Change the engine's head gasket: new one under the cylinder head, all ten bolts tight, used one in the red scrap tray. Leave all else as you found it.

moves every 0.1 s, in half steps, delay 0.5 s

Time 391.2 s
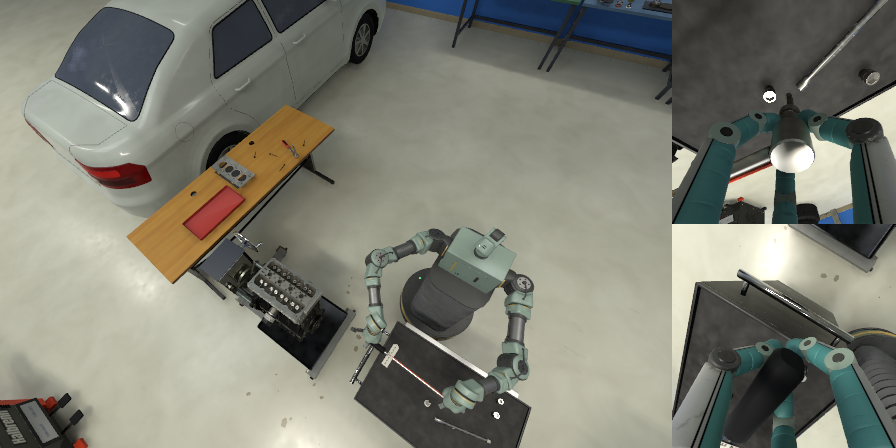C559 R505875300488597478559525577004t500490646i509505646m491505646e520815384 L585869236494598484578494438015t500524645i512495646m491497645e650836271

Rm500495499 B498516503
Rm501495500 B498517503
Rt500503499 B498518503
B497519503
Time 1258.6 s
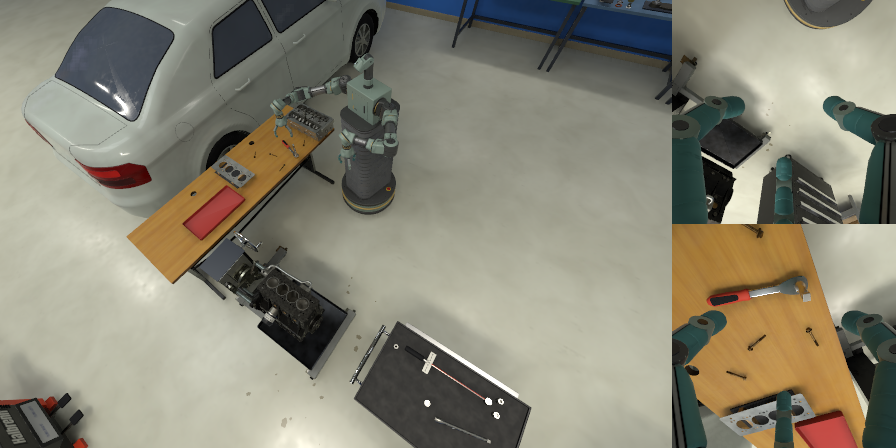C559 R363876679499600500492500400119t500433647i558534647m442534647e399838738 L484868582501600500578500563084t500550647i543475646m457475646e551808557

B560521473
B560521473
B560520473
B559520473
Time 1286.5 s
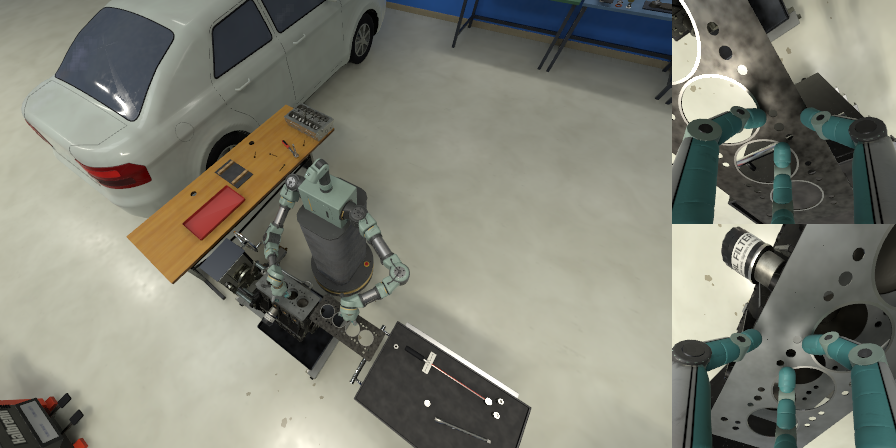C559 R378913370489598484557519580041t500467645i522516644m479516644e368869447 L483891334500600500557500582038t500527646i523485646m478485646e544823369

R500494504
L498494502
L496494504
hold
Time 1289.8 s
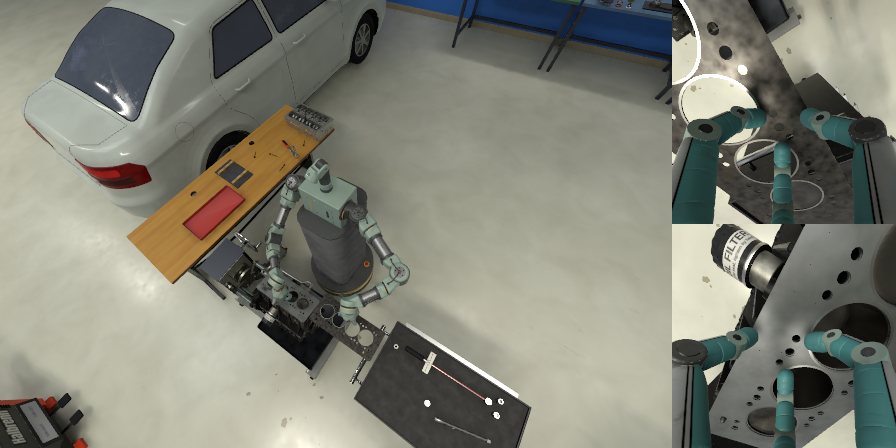C559 R376922369488598484556520580068t500455646i535521646m465521646e370872448 L482891334500600500557500582038t500526646i523485646m478485646e544823369

R503472508t500501500
R503472506
R501484506
hold
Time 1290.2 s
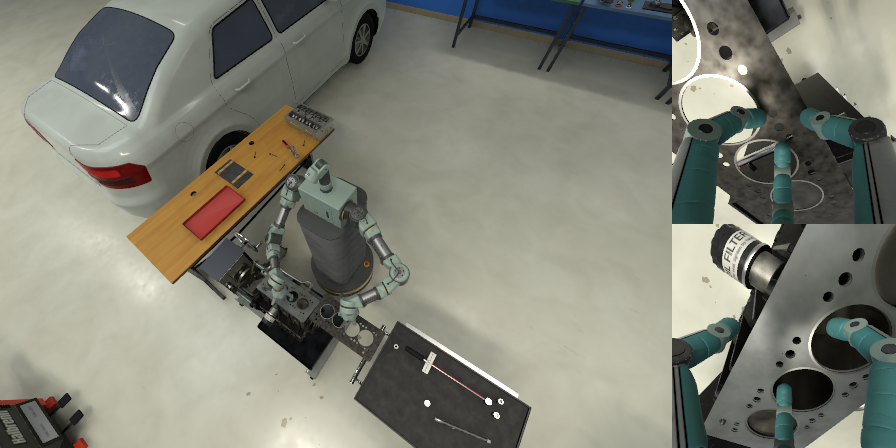C559 R376922369488598484556520580091t500446646i546526647m454527646e370872447 L482891334500600500557500582037t500526646i523485646m478485646e544823368

hold
hold
hold
R498496504
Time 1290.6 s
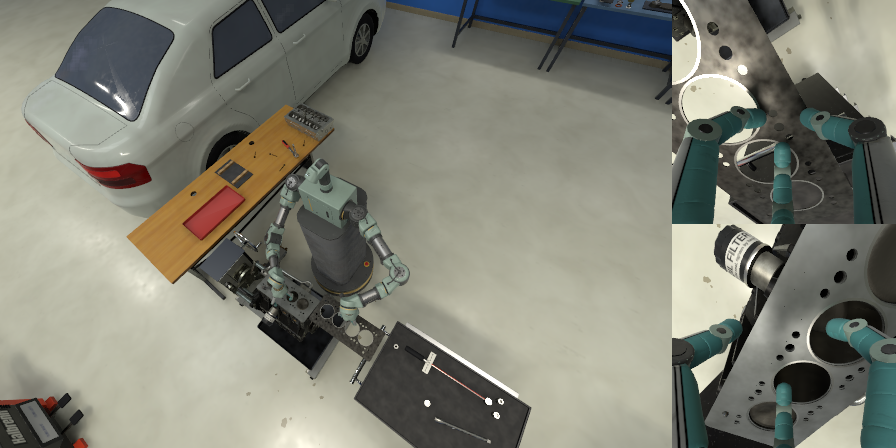C559 R377919369488598484556520580089t500448646i546527647m454526647e369871447 L482891334500600500557500582037t500526646i523485646m478485646e544823368

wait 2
R503450512 L497498492500502500500
R508406521 L496500482
R509372529 L493500475500504500500
R502378540502500498500 L493500475
R482398556504500498500 L491500475498504500500
R462420574506500497500e413436531 L493502473
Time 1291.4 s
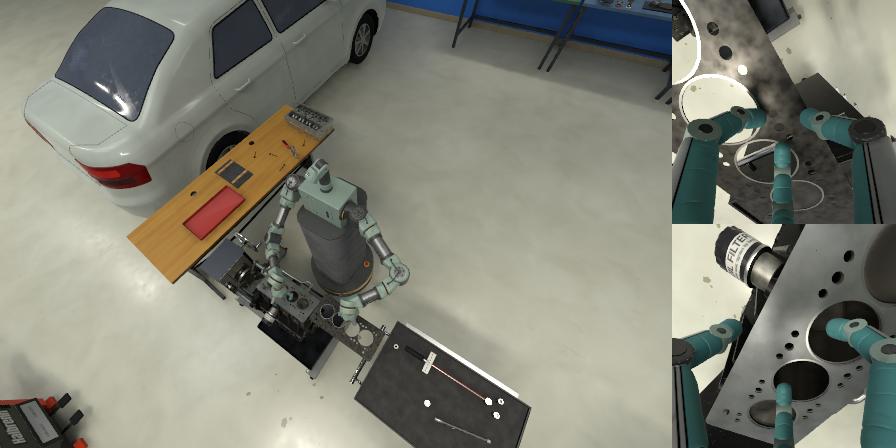C559 R377919369488598484556520580089t500448646i546527647m455526647e369871447 L482891334500600500557500582037t500526646i523485646m478485646e544823368

R443442592508500495500 L493502473498504500500
R434452603510500495500 L491502473
R431460608511500493500 L491500475498504500500
R429460608509500493500 L493500475
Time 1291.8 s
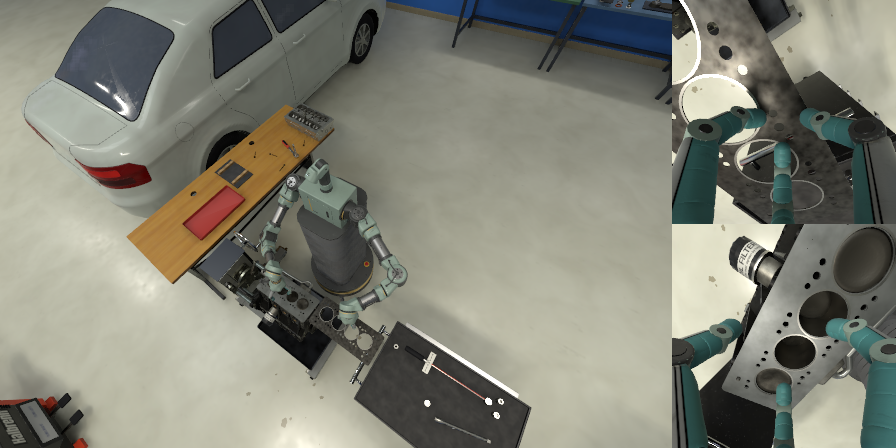C559 R377897375489598484556520580089t500448646i546527647m455526647e360863448 L481892329500600500559499581037t500526646i523485646m478485646e540824367

R429462608509500493500
R429460608509500493500e435464589 L499498492
R429462608509500493500
R429460606509500493500
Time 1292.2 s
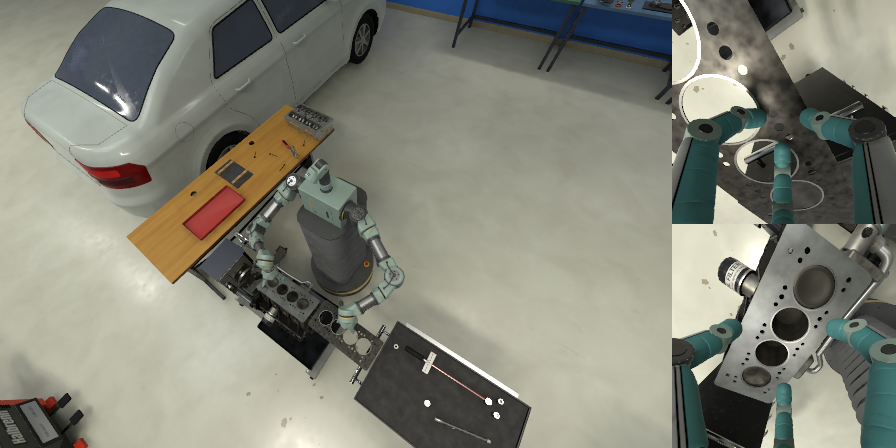C559 R368889389491599487557516581089t500448646i546527647m455526647e347855455 L480893324500600500560500580037t500526646i523485646m478485646e537825365

R429460606510500495500
R429460606510498495500e458448599
R431462606510500495500e464450602
R434464599507506493500
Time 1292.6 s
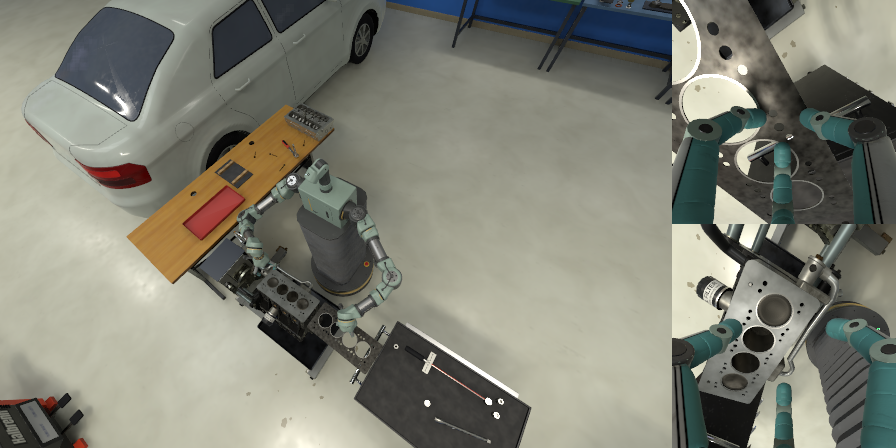C559 R356883407494600492557510582089t500448646i546527647m455526647e333847471 L479893321500600500561500579037t500526646i523485646m478485646e535825364

R455474571506546495500
R476486537504590498500 L500496504500502500500
R495494511502624500500 L500496502
R500498500500634500500
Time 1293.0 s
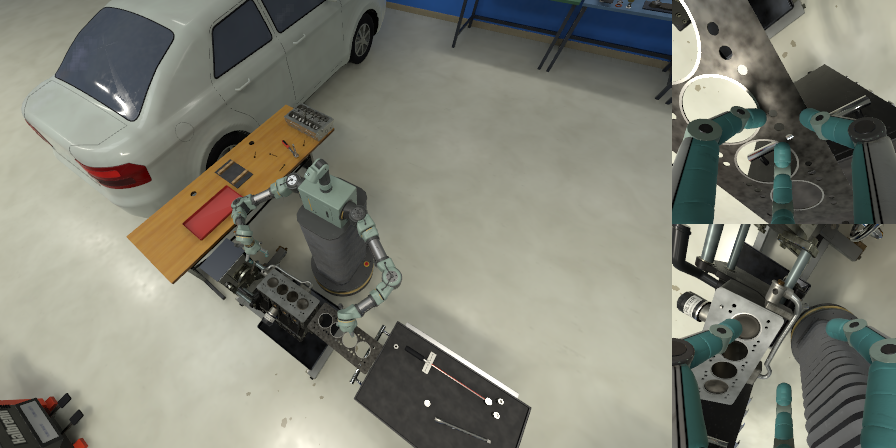C559 R344877425497600497557504582089t500448646i546527647m455526647e324840488 L479893321500600500561500579037t500526646i523485646m478485646e535825364

R502498500500636500500e496468502
R502498502500636500500
R500496504500636500500
R500496504500636500500
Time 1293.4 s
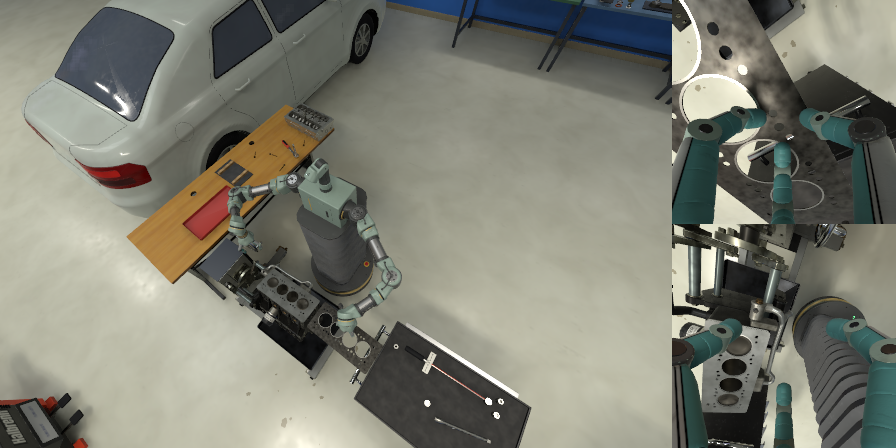C559 R337873437500600500585500552089t500448646i546527647m455526647e320830503 L479893321500600500561500579037t500526645i523485646m478485646e535825364

R500496502498638500500e500474498
R500498502498638500500
R500498502500638500500
R500498504500628500500
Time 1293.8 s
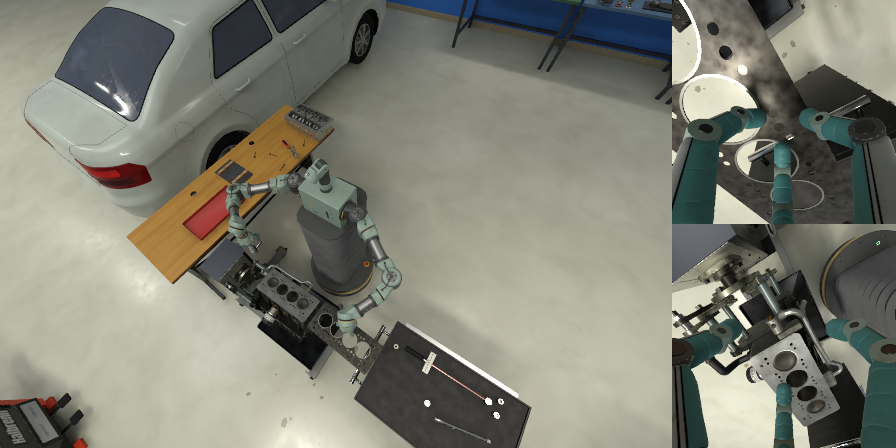C559 R337873436500600501599500483089t500448646i546527647m455526647e320826504 L479893321500600500561500579037t500526645i523485646m478485646e535825364

R500498502500590500500
R500498502500546500500
R500498502500514500500
hold
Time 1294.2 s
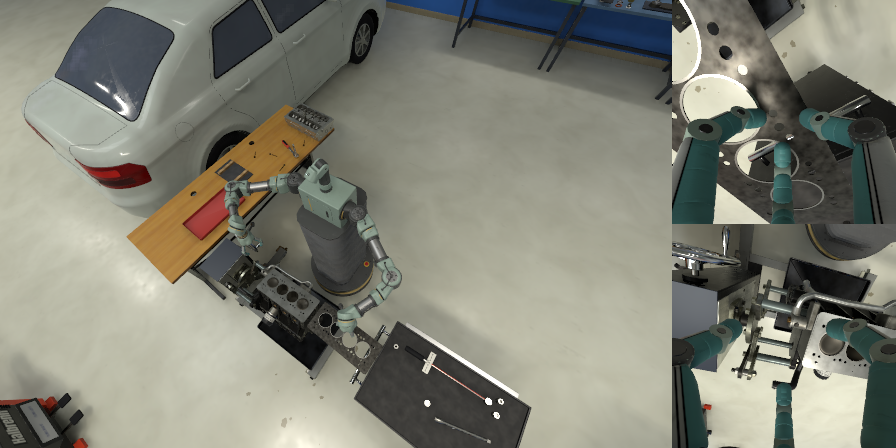C559 R337873436500600500555500416089t500448646i546527647m455526647e319820505 L479893321500600500561500579037t500526645i523485646m478485646e535825364

hold
hold
B499498494
B498493482
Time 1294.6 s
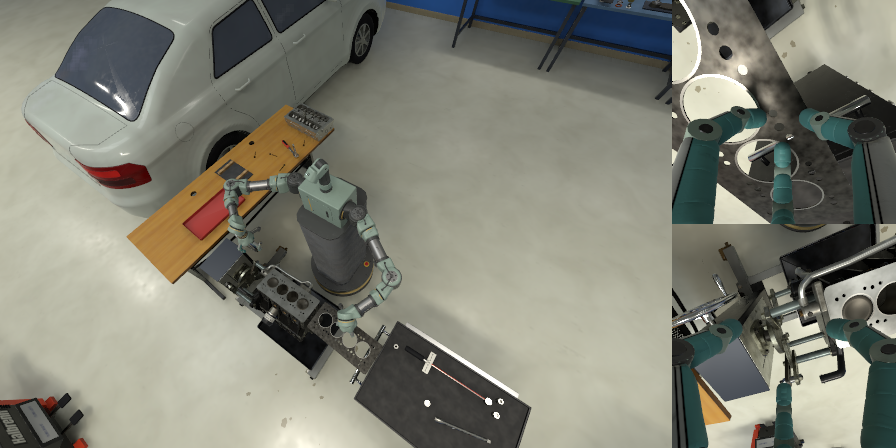C559 R337873436500600500507500400089t500448646i546527647m455526647e319816505 L479893321500600500561500579037t500525645i523485646m478486646e535825364

B496487468
B495482456
L493490509498500500500 B493478445
B491474434
B490470426
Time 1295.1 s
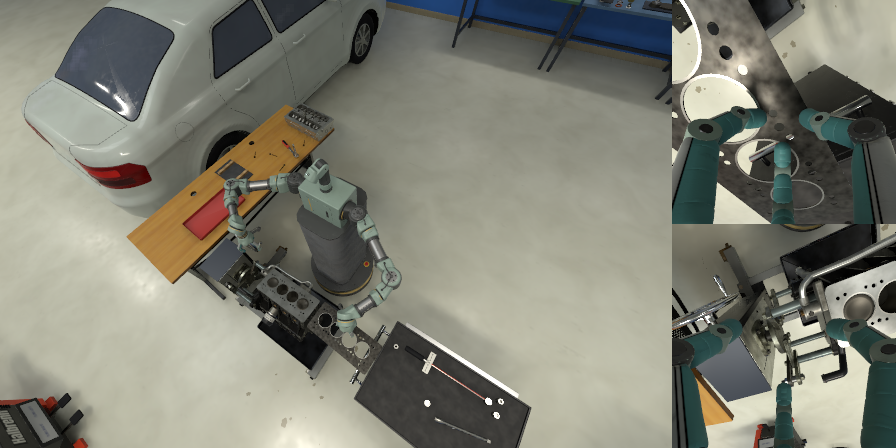C559 R336873439499600501506501400089t500448646i546527647m455526647e319816508 L476894321500600500563500578036t500525645i523485646m478486646e532825364

B489468420
B488467417
B488467415
B488467417
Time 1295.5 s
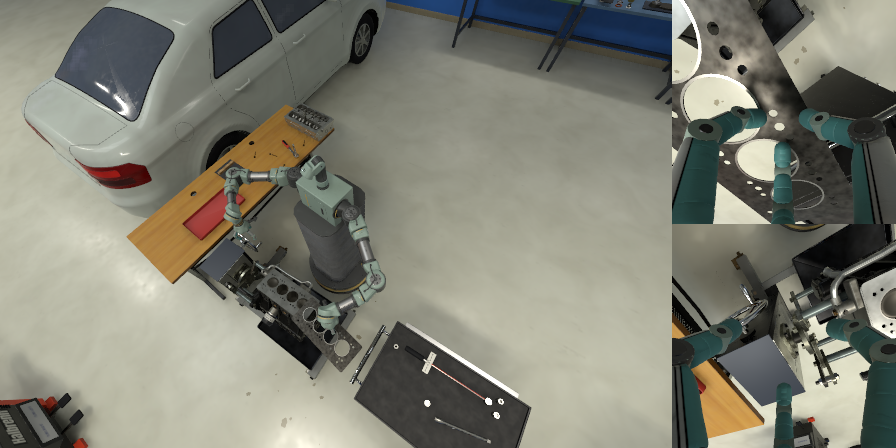C559 R326873460500600501494501400089t500448646i546527647m455526647e318816527 L451893327500600500572500570036t500525645i523485646m478486646e516825362

B489469420
B490471426
B491474433
R504496498 B492477444
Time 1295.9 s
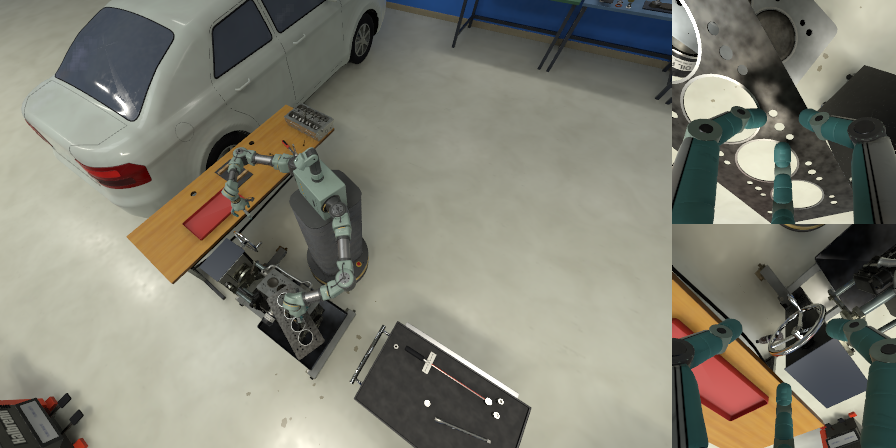C559 R316873502500600501472501404089t500448646i546527647m455526647e323816567 L409893344500600500585500552036t500525645i523485646m478486646e481825364

B494482455
B496487468
B498493481
B500497491
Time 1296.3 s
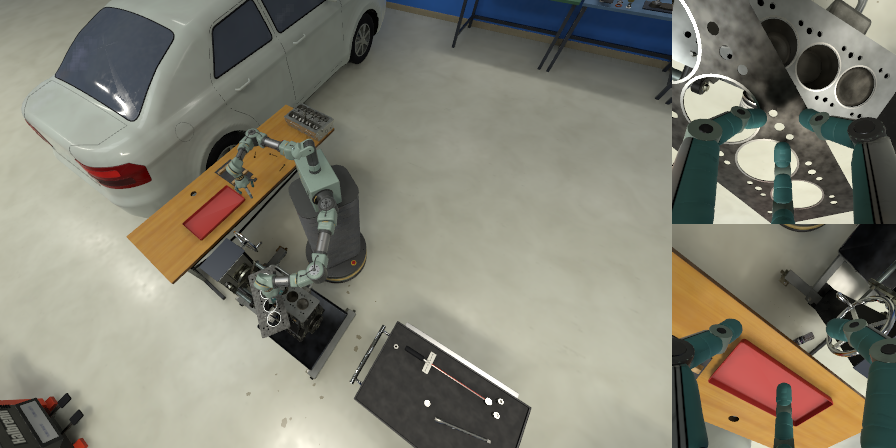C559 R315873544500600500452500412089t500448646i546527647m455526647e336816606 L372893370500600500594500533036t500525645i523485646m478486646e446825374

B504498491
B508497482
B512494470
B516492458
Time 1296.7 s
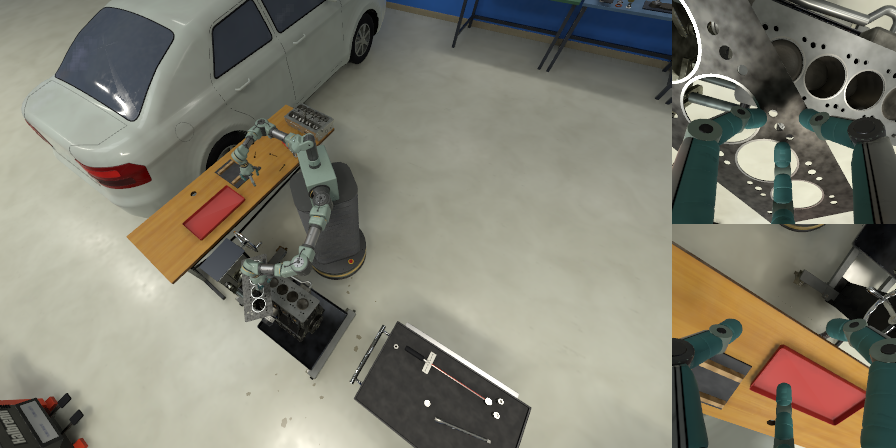C559 R319873567500600500442500419089t500448646i546527647m455526647e349816630 L354893387500600499598500521036t500525645i523485646m478486646e425825384

B520489448
B524487439
B527484431
B529483425
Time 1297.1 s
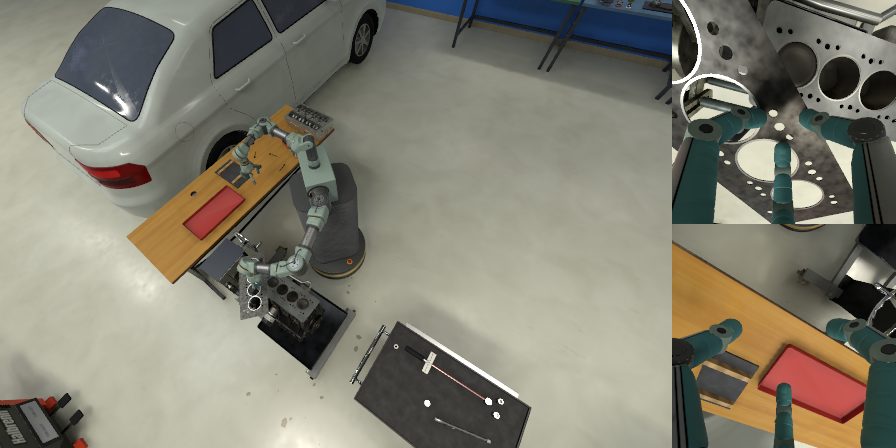C559 R319872572500600501438501422089t500448646i546527647m455526647e351816635 L345893391500600500599500517036t500525645i523485646m478486646e415825386

B531482419
B532481415
B533480412
B533480412
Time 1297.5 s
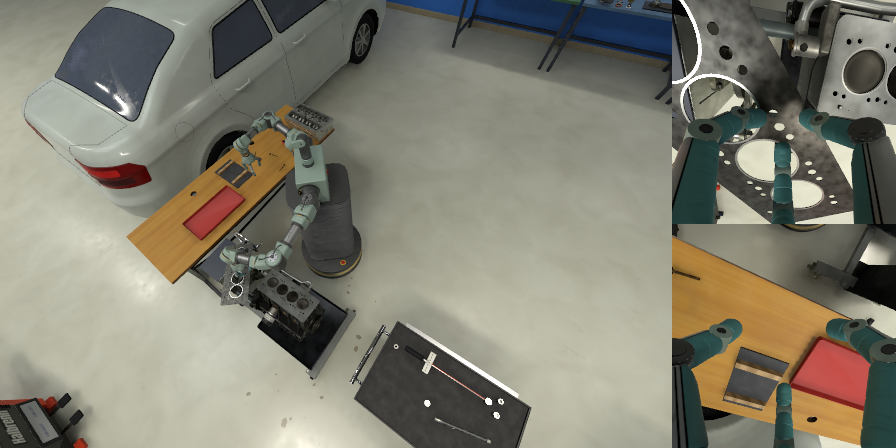C559 R317873592500600501428501431089t500448646i546527647m455526647e357816647 L319893409500600500600500503036t500525645i523485646m478486646e392825392

B533481413
B532481416
B531482420
B529484425
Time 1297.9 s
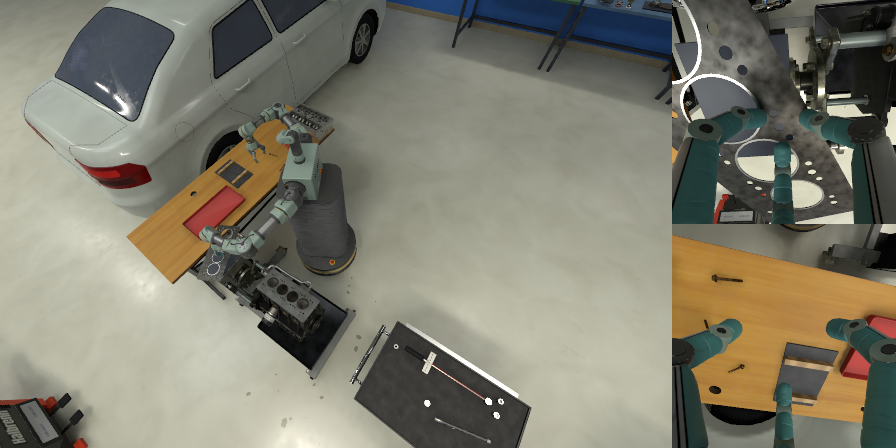C559 R321873624500600501414501448089t500448646i546527647m455526647e372816668 L282893445500600500598500481036t500525645i523485646m478486646e351825411

B526486432
B523487440
B519489450
B515491460
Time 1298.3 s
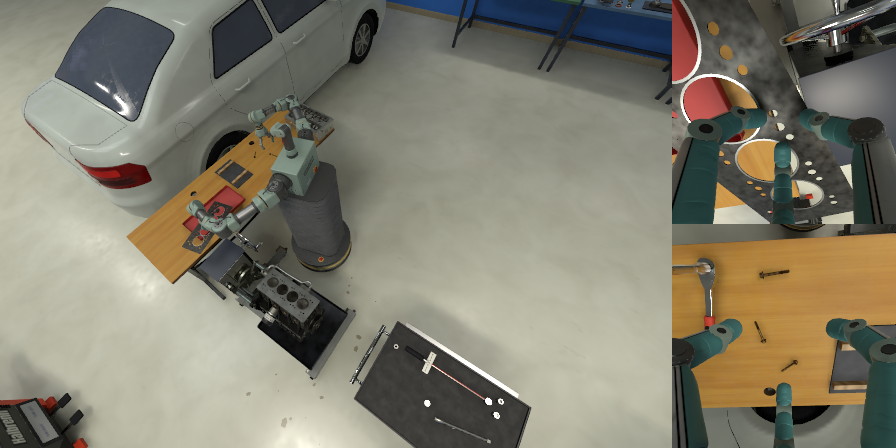C559 R335873659500600500404500473089t500448646i546527647m455526647e399816689 L251893496500600500590500456036t500525645i523485646m478486646e305825450

B511494471
B507496482
hold
hold
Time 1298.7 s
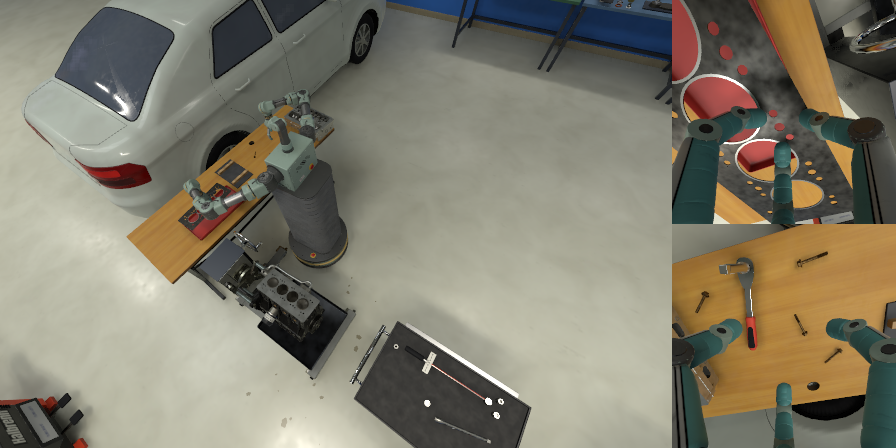C559 R349873679500600500401500490089t500448646i546527647m455526647e418816698 L238893533500600500581500441036t500525645i523485646m478486646e283825478

hold
hold
hold
hold
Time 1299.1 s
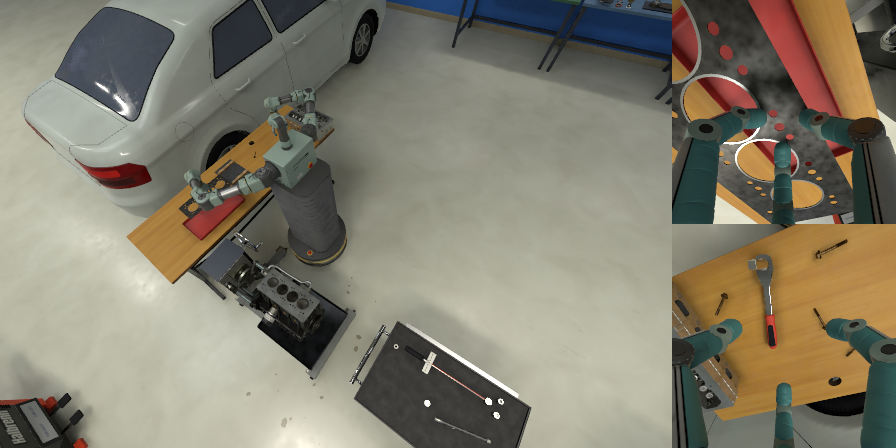C559 R355873685500600500400500495089t500448646i546527647m455526647e424816700 L236893546500600500577500436036t500525645i523485646m478486646e278825488

hold
hold
hold
hold
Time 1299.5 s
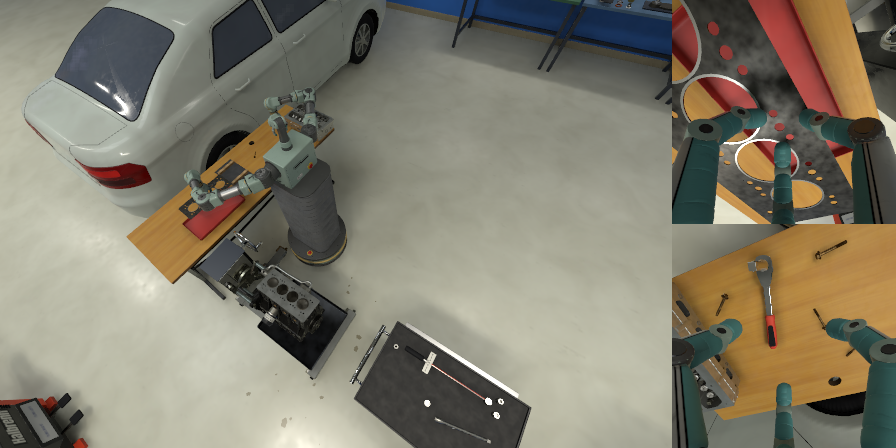C559 R355873685500600500400500495089t500448646i546527647m455526647e424816700 L236893546500600500577500437036t500525645i523485646m478486646e277825489

hold
hold
L500528480502500504500
L498560460505498506500
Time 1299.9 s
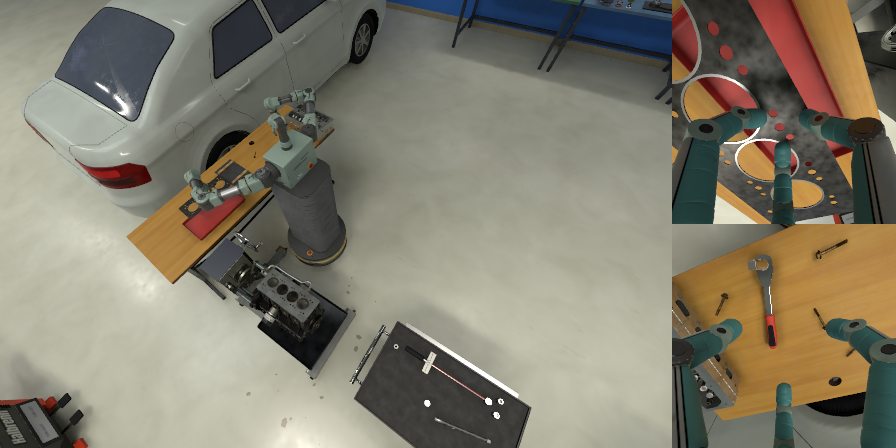C559 R355873685501600500400501495089t500448646i546527647m455526647e424816700 L236893546500600500577500437036t500525645i523485646m478486646e277825489

L496588440507498509500
L494592440509498509500
L496594458
L498596478
L502598498
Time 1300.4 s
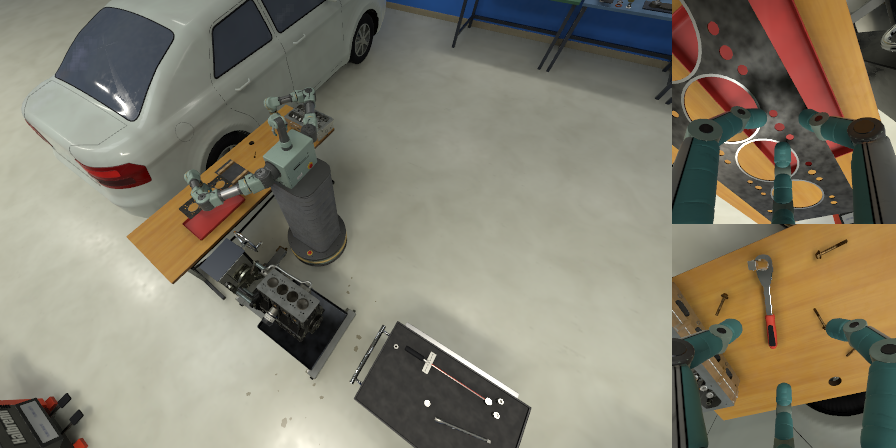C559 R355873685500600500400500495089t500448646i546527647m455526647e424816700 L235894546500600500577501436036t500525645i522485646m478486646e277826488

L502592502
L504564502
hold
hold
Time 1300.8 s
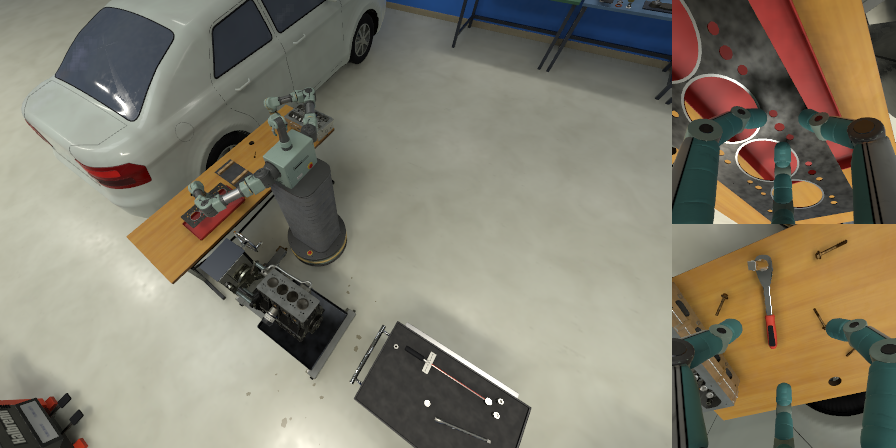C559 R355873685500600500400500495089t500448646i546527647m455526647e424816700 L234910536495600504578506438036t500525645i522485646m478486646e281832481

hold
hold
L498510502500498504500
L496524504
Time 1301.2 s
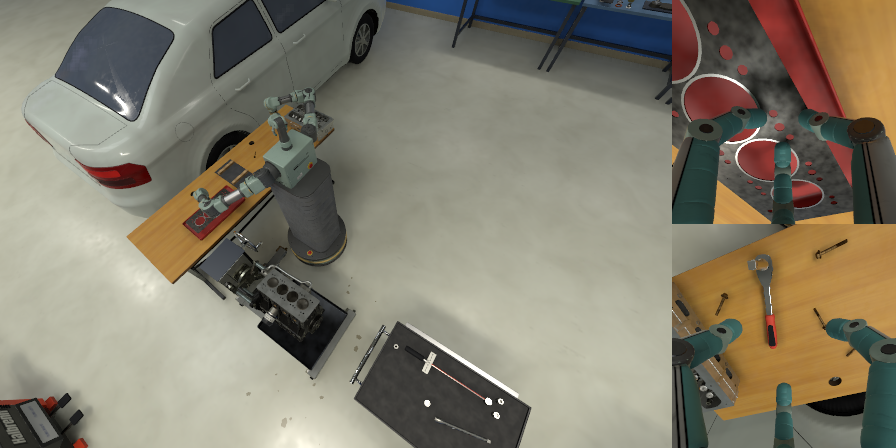C559 R355873685501600500400501495089t500448646i546527647m455526647e424816700 L234927536495600504578506438036t500525645i522485646m478486646e281840485

L498536504
L500532502
L504526500
L502520500502500502500
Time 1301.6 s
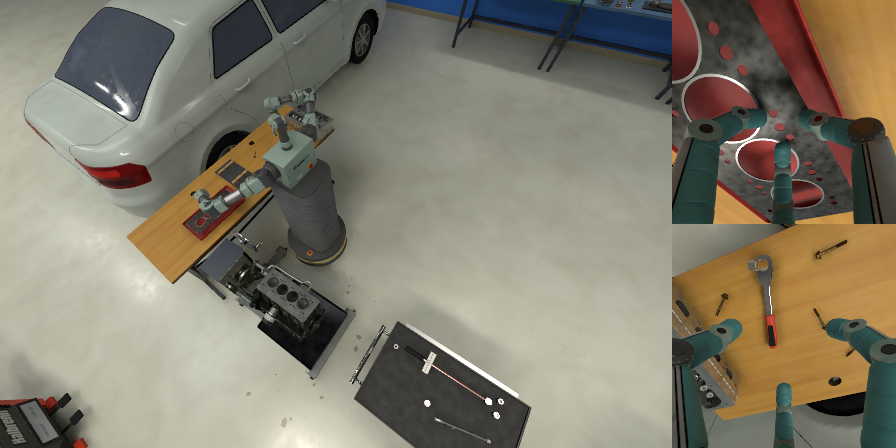C559 R355873685500600500400500495089t500448646i546527647m455526647e424816700 L234927535495600504578507438035t500524645i522486646m478486646e281840485

L504514500
L502510500
L502504500
L502502500
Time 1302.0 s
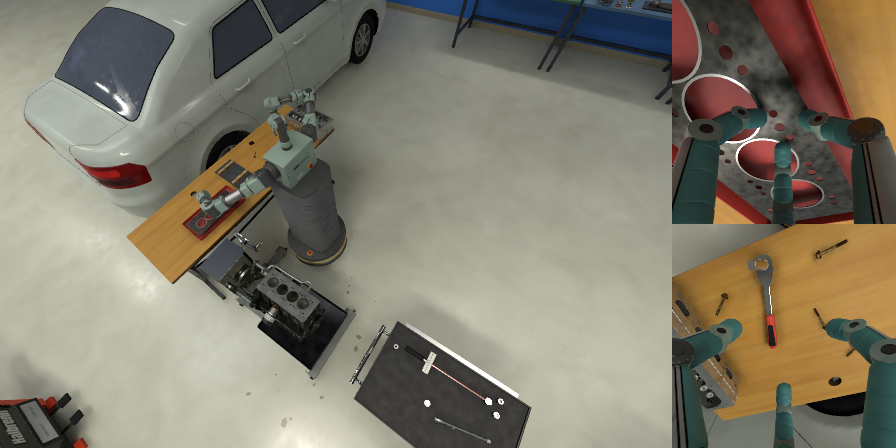C559 R355873685500600500400500495089t500448646i546527647m455526647e424816700 L233933536494600504578507438035t500524645i522486646m478486646e281843487

hold
hold
L502502500t500491496
Lt500496498i491507495m509507495
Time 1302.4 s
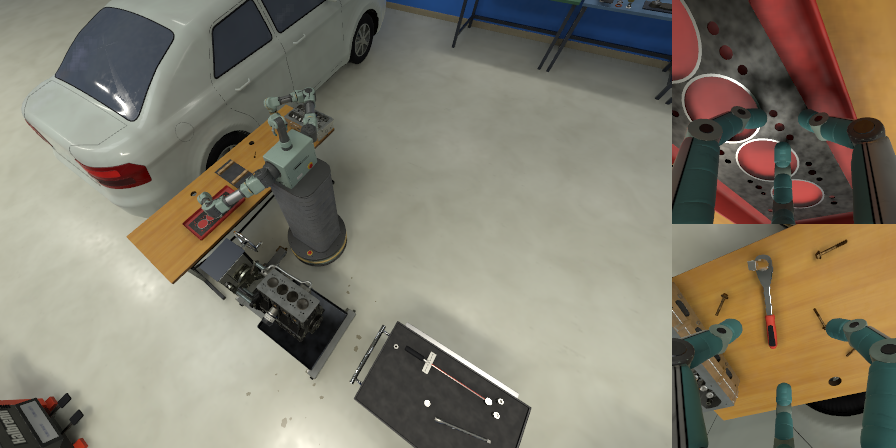C559 R355873685500600500400500495089t500448646i546527647m455526647e424816700 L233937536494600505578508438035t500524645i522486646m478486646e281845488

Lt500507501i503500499m497500499
Lt500515502i511495501m488495501
Lt500516503i513494501m486494501
Lt500517503i511494501m488494501
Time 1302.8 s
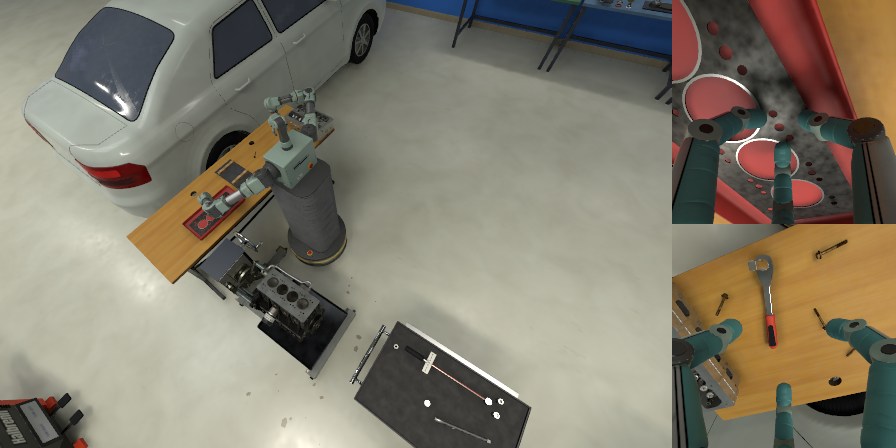C559 R355873685500600500400500495089t500448646i546527647m455526647e424816700 L233937536493600505578508438035t500524644i522486646m478486646e281845488

Lt500515502i505498500m495497500
Lt500514502i501499500m499499500
L504504498t500512502
L502502498t500511502
L502500500
L502500500t500508502
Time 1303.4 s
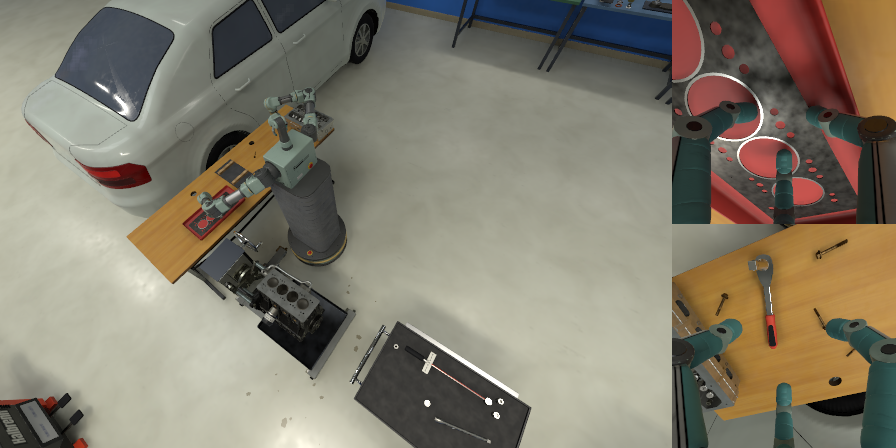C559 R355873685500600500400500495089t500448646i546527647m455526647e424816700 L233937536493600505578509438061t500535645i534480646m465480646e281845488

hold
Lt500503501
L504502498t500502501
Lt500501501
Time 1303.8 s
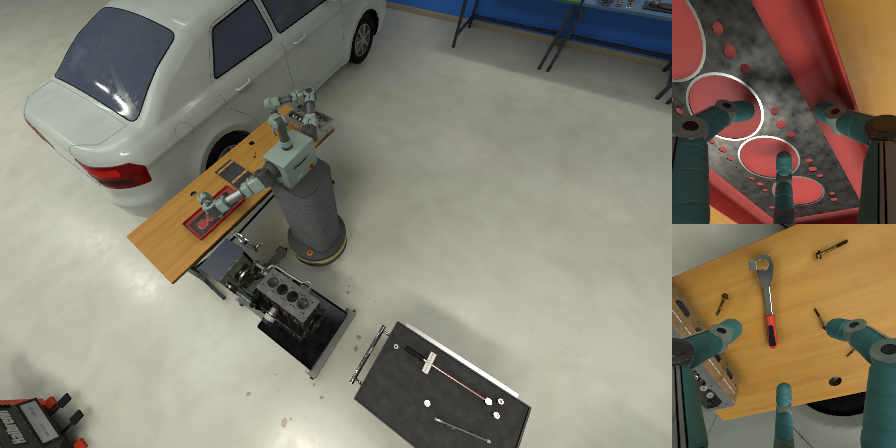C559 R355873685500600500400500495089t500448646i546527647m455526647e424816700 L233936537493600505578508438065t500541646i535480646m465480646e281845488

L504500498t500500501
L504488498t500499501
L506468495t500499500
L506430495t500498499
L509396493t500497499
L512374495t500497499e501440468
L514368495e501440472
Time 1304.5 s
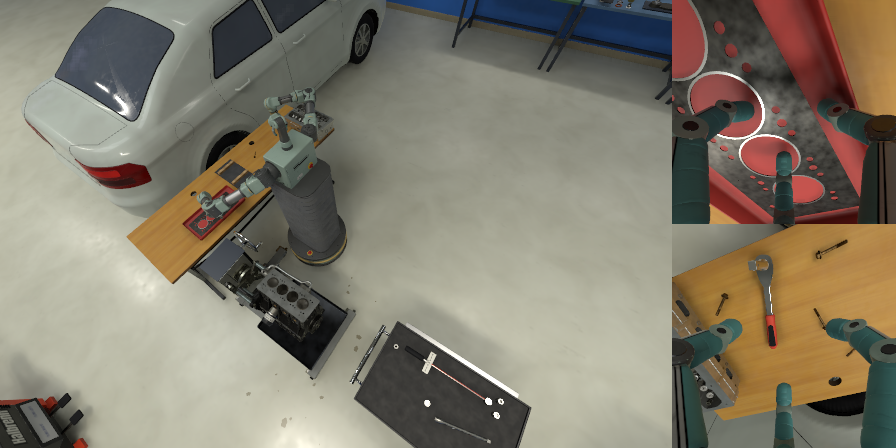C559 R355873685500600500400500495089t500448646i546527647m455526647e424816700 L233936537494600505578508438067t500544648i535480646m465480646e281845488

L516374500498498498500e500444480
L521386512497496494500e497454492
L536412534497490488500
L552434559498482482500
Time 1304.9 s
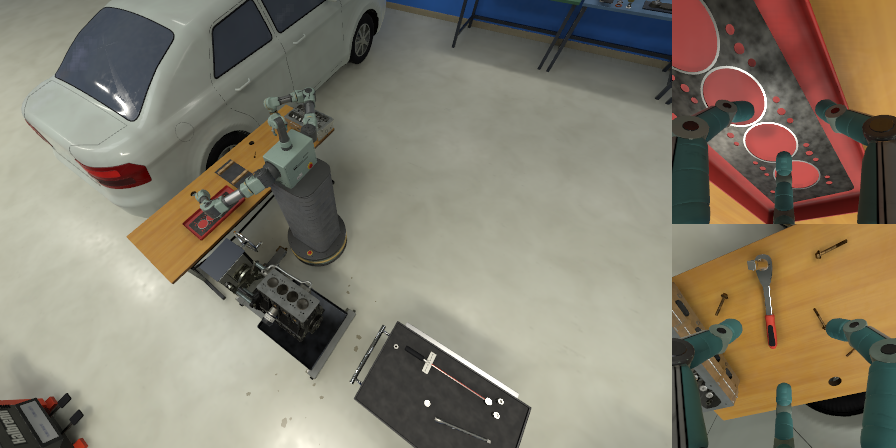C559 R355873685501600500400501495089t500448646i546527647m455526647e424816700 L233927536493600505578509438066t500542647i535480646m465480646e282840484

L569454581498476476500
L576464593495474472500
L581470598495472470500
L581472600495472470500
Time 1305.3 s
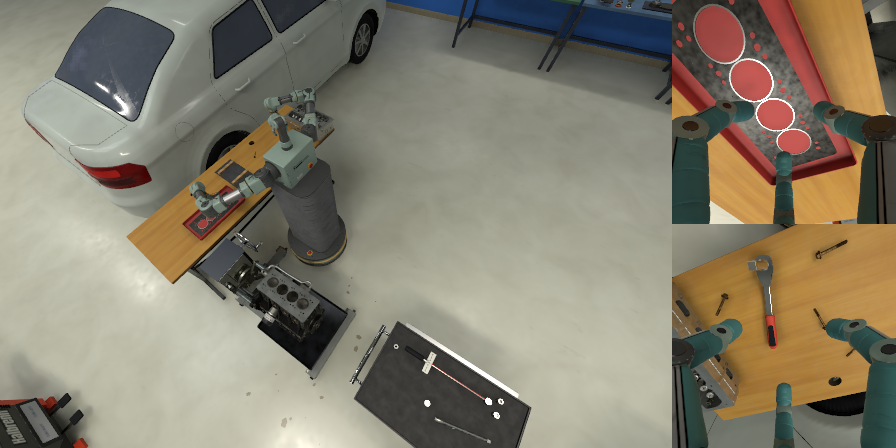C559 R355873685500600500400500495089t500448646i546527647m455526647e424816700 L236905536493600505579508439065t500540647i535480646m465480646e282830479

L581472598497470472500
L581472598497472472500
L581474598497472472500
L581474598495472470500
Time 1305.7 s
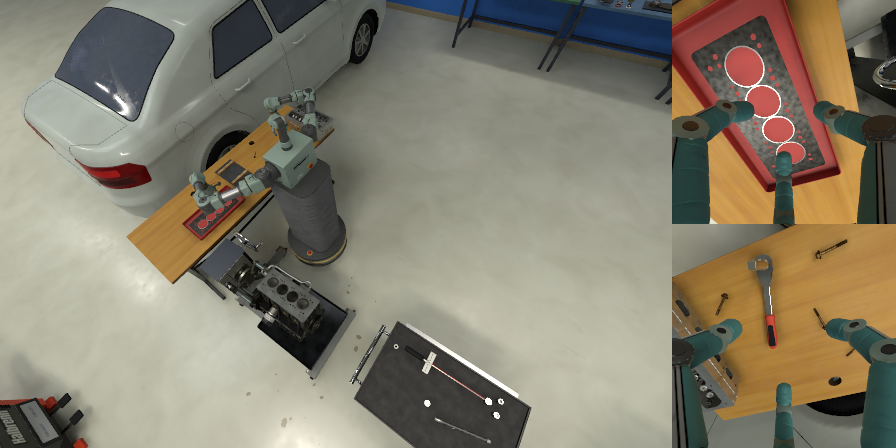C559 R355873685500600500400500495089t500448646i546527647m455526647e424816700 L248895550507600503587495451065t500540647i535480646m465480646e277826489

L581474598495470470500
L581474598497470470500
L581472598497470472500
L580474596497472472500
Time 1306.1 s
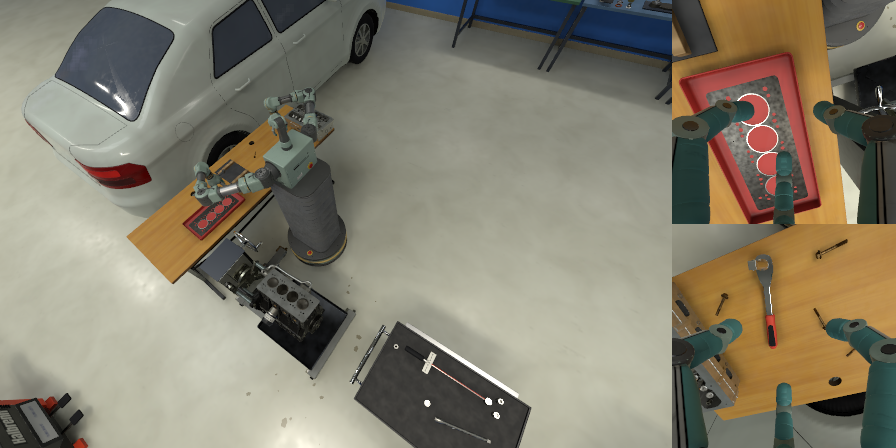C559 R355873685500600500400500495089t500448646i546527647m455526647e424816700 L260891565522598503592481465065t500540647i535480646m465480646e274824498

L580472596497472472500
L580474596497472472500
L580474596497470472500
L580474594497470472500
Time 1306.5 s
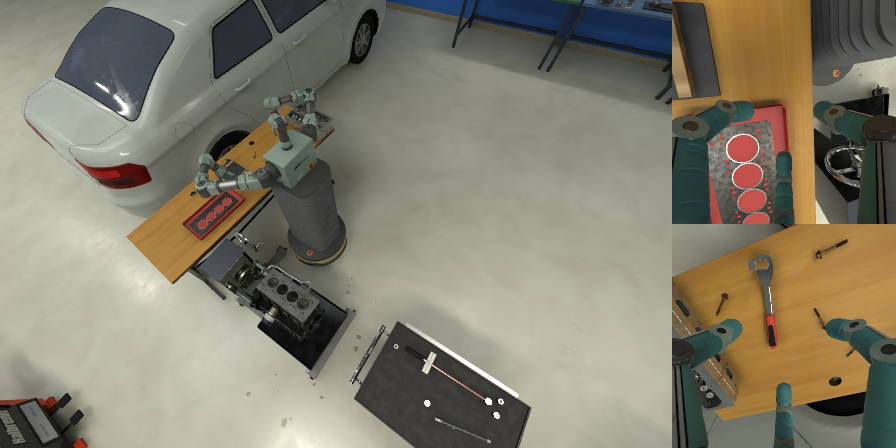C559 R355873685500600500400500495089t500448646i546527647m455526647e424816700 L276887585539592506591462484065t500540647i535480646m465480646e271822515

L580474594497470472500
L582474596497472472500
L580474596497472472500
L576476591497472472500e515532563
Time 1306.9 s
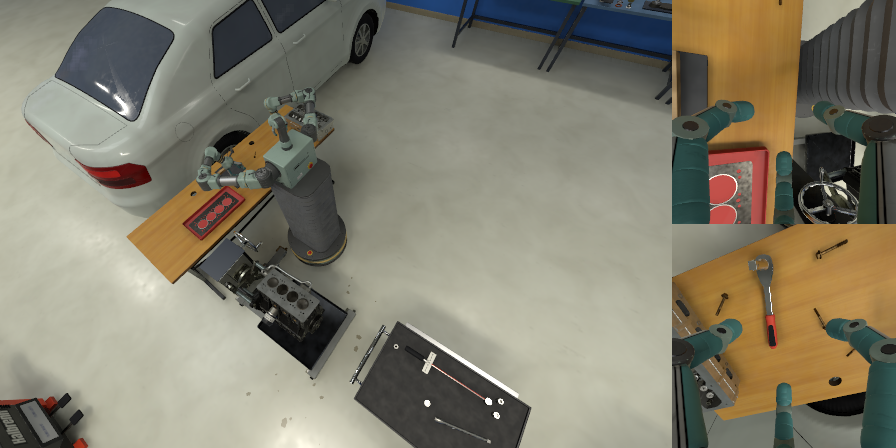C559 R355873685500600500400500495089t500448646i546527647m455526647e424816700 L291882602552584511585447500065t500540647i535480646m465480646e271822528

L553482561498480480500e512534541
L529490529e508528521
Le503510508
L502498496
